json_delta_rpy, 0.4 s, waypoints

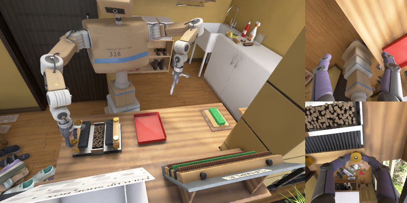R 482 -433 917, 0 0 -100, 90 -44 0, 27, tips 0 -22 146, 0 22 147. L 342 299 987, 0 0 -100, 66 -75 0, 126, tips 0 75 146, 0 -74 147. Base. Camera 1078 -323 1689, -63 38 -68, 45 89 8

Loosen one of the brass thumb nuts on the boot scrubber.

{"right": {"position": {"x": 0.2, "y": 0.2, "z": -0.2}, "rotation": {"roll": -0.3, "pitch": -0.1, "yaw": 6.6}, "grip": 0.07, "thumb": {"thumb_x": 0.0, "thumb_y": 10.0, "thumb_z": -3.6}, "index": {"index_x": 0.0, "index_y": -15.5, "index_z": -5.1}}, "left": {"position": {"x": 0.0, "y": -0.1, "z": 0.0}}}
